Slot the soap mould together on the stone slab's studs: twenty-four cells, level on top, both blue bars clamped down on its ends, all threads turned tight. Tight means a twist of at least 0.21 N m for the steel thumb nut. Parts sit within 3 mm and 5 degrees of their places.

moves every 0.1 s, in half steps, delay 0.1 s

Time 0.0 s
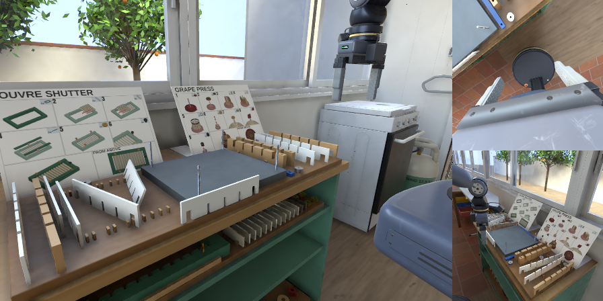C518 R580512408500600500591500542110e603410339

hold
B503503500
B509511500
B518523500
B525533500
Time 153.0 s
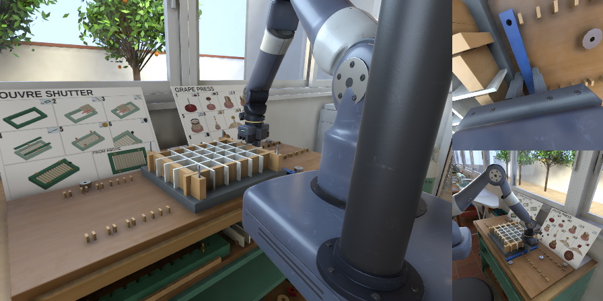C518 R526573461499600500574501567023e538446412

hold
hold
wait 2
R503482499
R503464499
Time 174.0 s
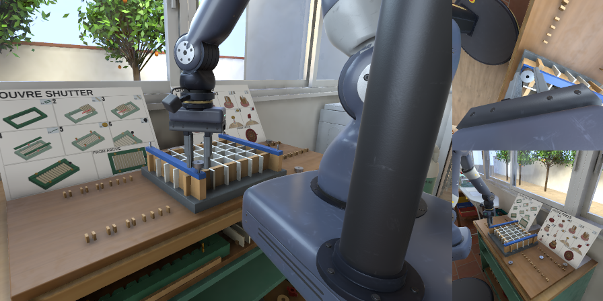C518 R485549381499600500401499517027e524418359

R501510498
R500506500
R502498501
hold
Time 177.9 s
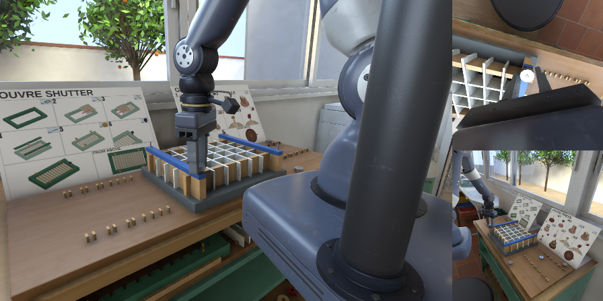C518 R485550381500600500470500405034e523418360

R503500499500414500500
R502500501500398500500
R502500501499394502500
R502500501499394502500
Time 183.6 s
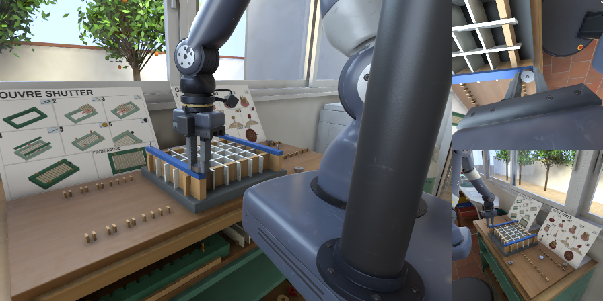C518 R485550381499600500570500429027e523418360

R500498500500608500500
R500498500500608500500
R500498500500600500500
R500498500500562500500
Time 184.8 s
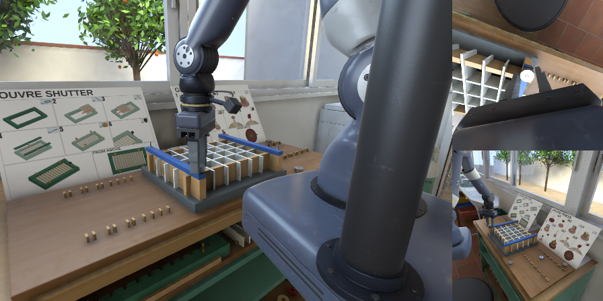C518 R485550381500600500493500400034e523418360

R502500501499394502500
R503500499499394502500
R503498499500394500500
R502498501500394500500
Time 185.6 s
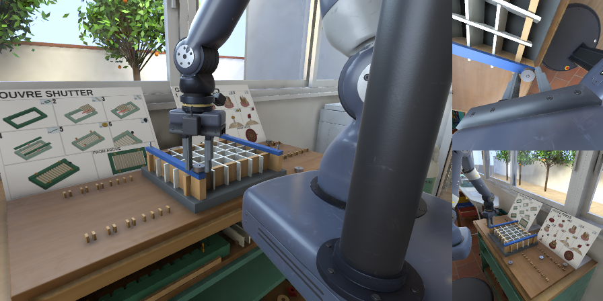C518 R485550381500600500599500487034e523418360

R503500499500394500500
R503500499500392500500
R503500499499392502500
R500498500499392502500
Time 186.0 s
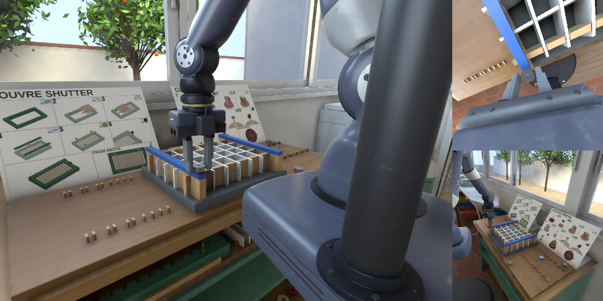C518 R485550381500600500572500569034e523418360

R502498501500392500500
R502500501500394500500
R502500501500394500500
R502498501502394501500
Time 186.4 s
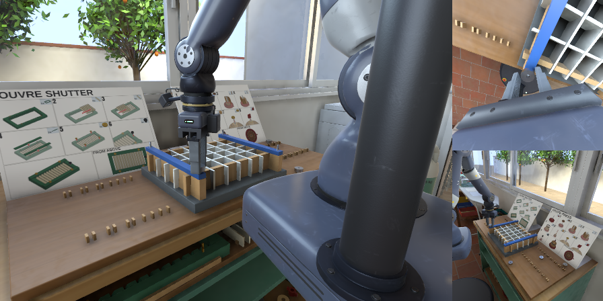C518 R485550381499600499509501600034e523418360

R503498499502392501500
R503500499500394500500
R500500500500394500500
R500498500500394500500
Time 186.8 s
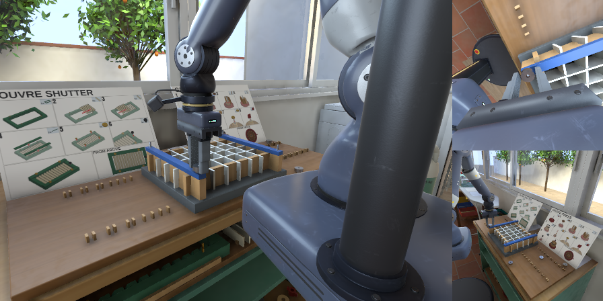C518 R485550381500600500428500569034e523418360

R502498501500392500500
R502500501500394500500
R503500499500402500500
R503498499500440500500
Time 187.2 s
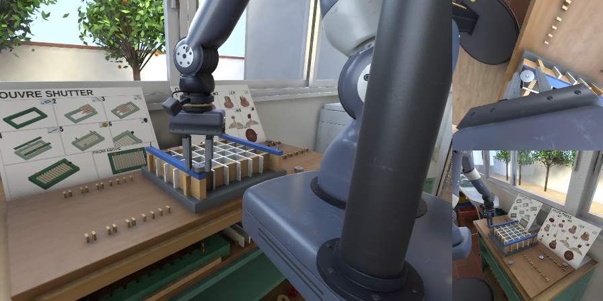C518 R485550381500600500400500505034e523418360

hold
R502500501
R502500501499500502500
hold
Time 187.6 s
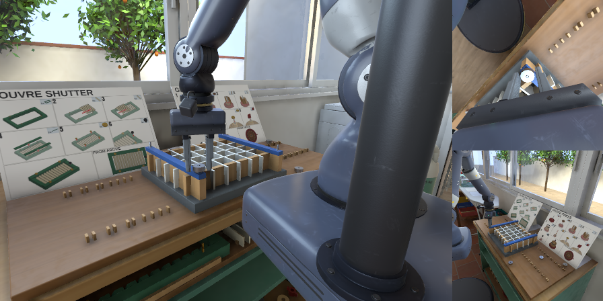C518 R485550381500600500402500478034e523418360

hold
R500500500500500500466
hold
hold
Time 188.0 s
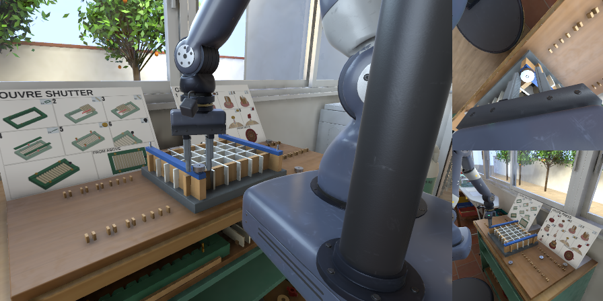C518 R485550381500600499402499478029e523418360

R500498500
R500498500502508501500
R500498500502544501500
R500498500500584500500
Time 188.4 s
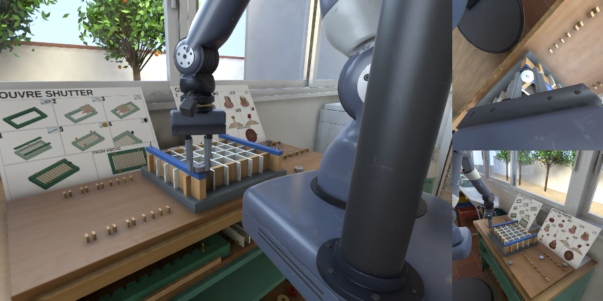C518 R485550381500600500401500484025e523418360

R500498500500606500500
R500498500500606500500
R500498500500608500500
R500498500500608500500
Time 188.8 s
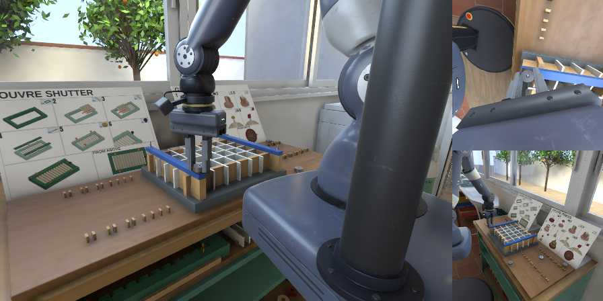C518 R485550381500600500412500548025e523418360

R500498500500608500500
R500498500500608500500
R500498500500608500500
R500498500500606500500
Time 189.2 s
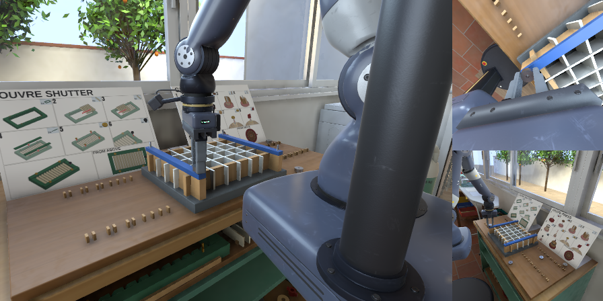C518 R485550381499600500475500597025e523418360

R500498500500608500500
R500498500500608500500
R500498500500610500500
R500498500500608500500
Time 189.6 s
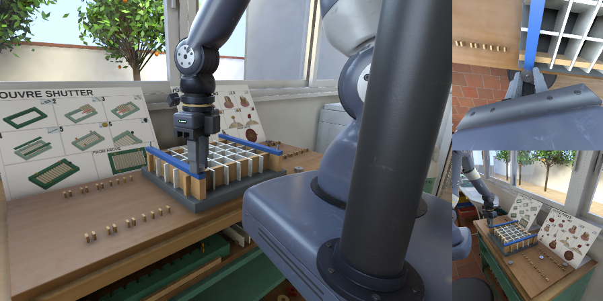C518 R485550381499600500560501580025e523418360

R500498500500608500500
R500498500500606500500
R500498500500606500500
R500498500500608500500
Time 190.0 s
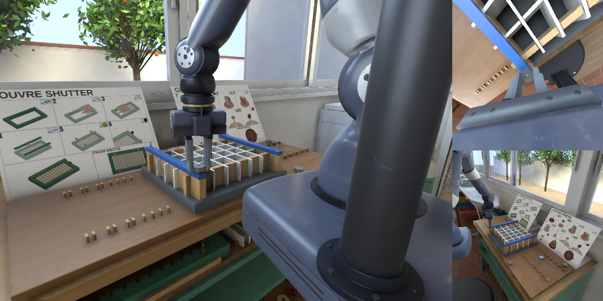C518 R485550381499600500598501522025e523418360

R500498500500610500500
R500498500500608500500
R500498500500606500500
R500498500500606500500
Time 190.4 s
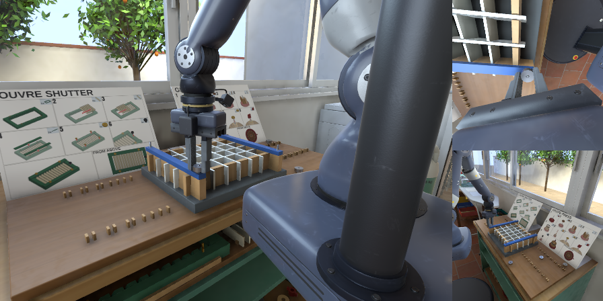C518 R485550381500600500577500437025e523418360

R500498500500608500500
R500498500500608500500
R500498500500608500500
R500496500500600500500
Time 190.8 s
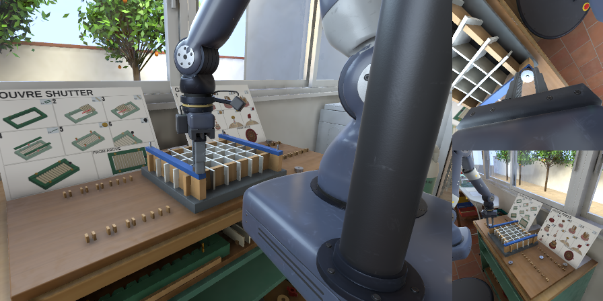C518 R485550381500600500508500400025e523418360

R500496500500564500500
R500496500500522500510
R500496500500504500509
hold
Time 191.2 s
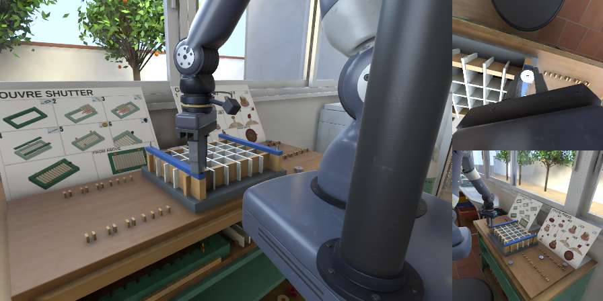C518 R485550381500600500470500405030e523418360

R503500499
R503500499500492500500
R503500499500456500500
R502500501500416500500
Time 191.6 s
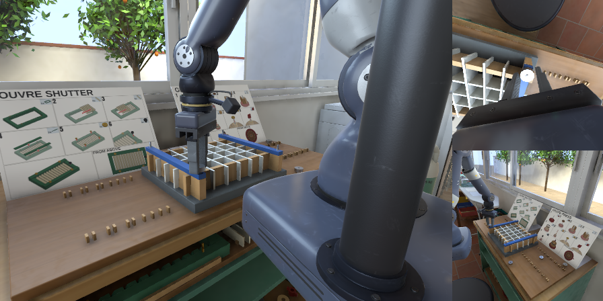C518 R485550381500600500476500403034e523418360

R502500501499396502500
R502498501499394502500
R503498499500392500500
R503500499500394500500
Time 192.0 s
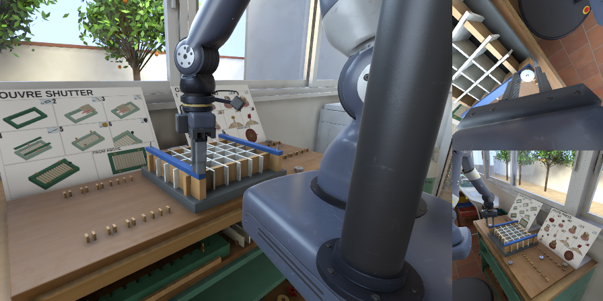C518 R485550381499600500550500414034e523418360

R502500501500394500500
R502498501500396500500
R502498501500394500500
R502500501500394500500
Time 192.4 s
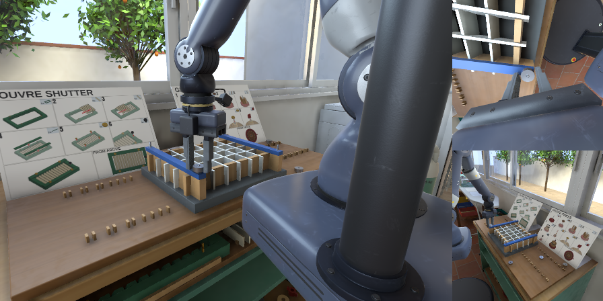C518 R485550381500600500594500467034e523418360

R502500501500392500500
R501498498500394500500
R501498498500394500500
R502500501500394500500
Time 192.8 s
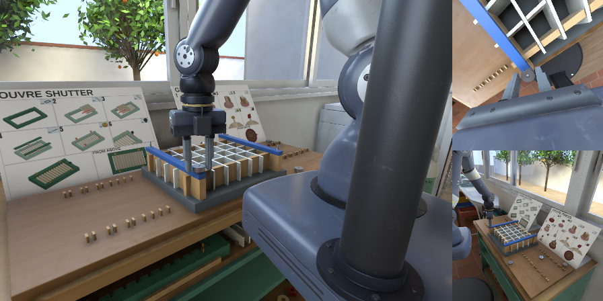C518 R485550381500600500584500554034e523418360

R502500501500394500500
R502498501500394500500
R503498499500392500500
R503500499500394500500
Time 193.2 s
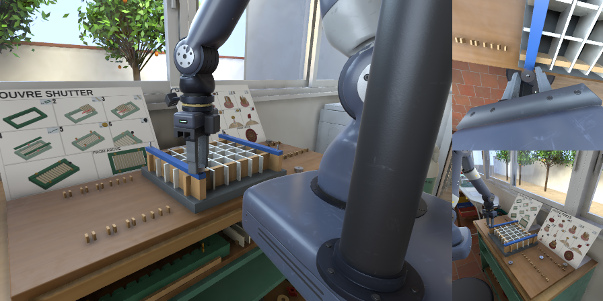C518 R485550381500600500520500598034e523418360

R502500501500392500500
R502500501500394500500
R502498501500394500500
R503498499500394500500
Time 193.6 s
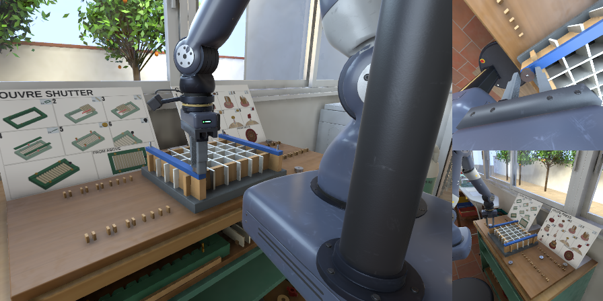C518 R485550381500600500443500582034e523418360

R500498500500394500500
R502500501500396500500
R502500501500392500500
R503500499500400500500
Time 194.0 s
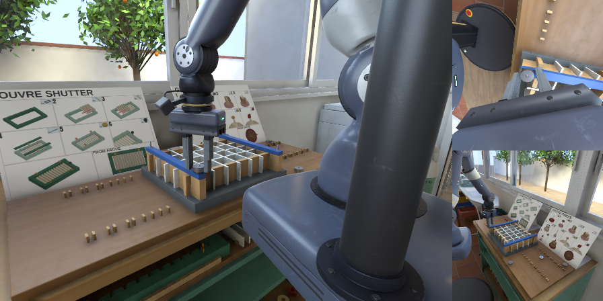C518 R485550381500600500403500526034e523418360

R503500499500438500500
R502498501499480502500
hold
R502500501500500500500
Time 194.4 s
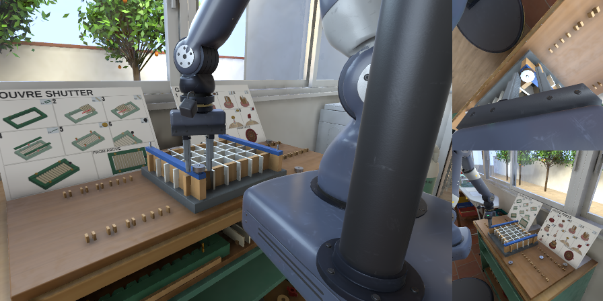C518 R485550381500600500402500478034e523418360

R503500499
R501498498500500500466
hold
R502500501
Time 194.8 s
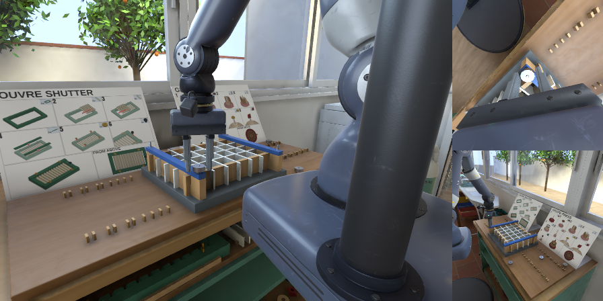C518 R485550381500600500402500478033e523418360

hold
R502500501500508500500
R500500500500542500500
R500500500500580500500
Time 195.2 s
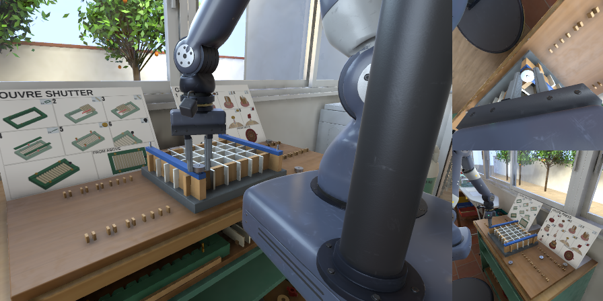C518 R485550381500600500402500480027e523418360

R502500501500598500500
R502500501500602500500
R502500501500600500500
R502500501500602500500
